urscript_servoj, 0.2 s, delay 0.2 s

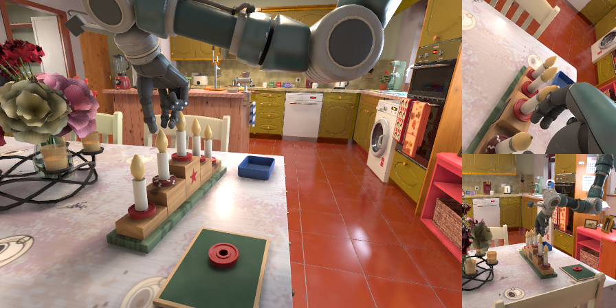R joints 22 -7 -7 82 -42 -113 96, 516 -183 206, -1 1 -100, -18 -98 -1, 35, tips 15 22 124, 24 71 125, 6 72 125, -10 40 66, -21 39 60. Torso joints 915. Base. Camera 314 284 297, 12 -95 -30, -99 -13 2
servoj([0.3909, -0.1172, -0.1213, 1.4237, -0.7250, -1.9705, 1.6717])
rq_move(162)
set_thumb([0.015, 0.022, 0.124])
set_index([0.024, 0.071, 0.125])
set_middle([0.006, 0.072, 0.125])
set_ring([-0.010, 0.040, 0.066])
set_little([-0.021, 0.039, 0.060])
set_torso([0.915])
set_base([0.000, 0.000, 0.0000])

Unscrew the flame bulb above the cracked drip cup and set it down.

servoj([0.3887, -0.0523, -0.1983, 1.3375, -0.6018, -1.9323, 1.7913])
rq_move(198)
set_thumb([0.015, 0.028, 0.124])
set_index([0.024, 0.064, 0.125])
set_middle([0.006, 0.064, 0.125])
set_base([0.000, 0.000, 0.0001])
